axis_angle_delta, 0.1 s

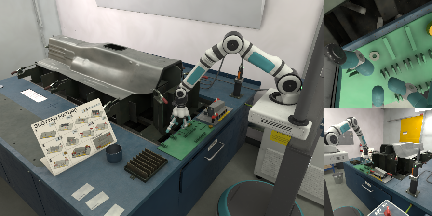R 579 221 77, 0 -1 -100, -99 -16 0, 28, tips 0 -22 132, 112 -37 130, 13 18 133, -13 18 133, -112 -37 129. Base. Camera -166 1357 996, 54 -68 -50, -78 -62 0

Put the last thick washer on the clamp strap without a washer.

position: 0.2 0.7 -0.1; rotation: 0.08 -0.11 0.99 3.0; gripper: 2.9; thumb: 0.0 0.0 0.0; index: 0.0 0.0 0.0; middle: 0.0 0.0 0.0; ring: 0.0 0.0 0.0; little: 0.0 0.0 0.0
base: 0.0 0.0 0.0
